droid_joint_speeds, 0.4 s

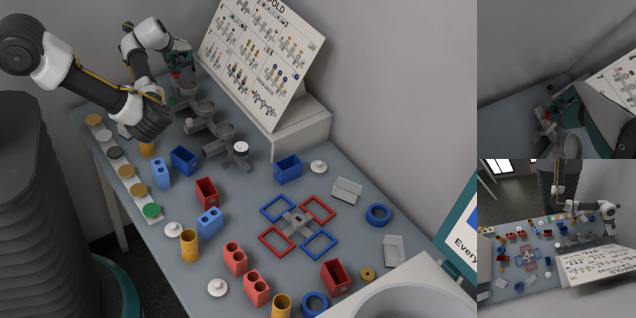R joints -6 44 102 15 -69 53, 414 -500 101, 0 0 -100, 77 -64 0, 0, tips 15 40 125, 24 51 126, 6 51 126, -10 40 66, -21 39 60. Torso joints 424. Base. Camera -962 -461 1186, 66 -12 -74, -17 -99 0

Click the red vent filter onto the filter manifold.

[0.01, -0.06, -0.07, -0.04, 0.05, -0.04, 1.00, 0.004, 0.039, -0.018, -0.006, -0.021, -0.009, -0.002, -0.021, -0.012, 0.000, 0.000, -0.008, 0.001, -0.002, -0.007, 0.000, 0.000, 0.000, 0.000]
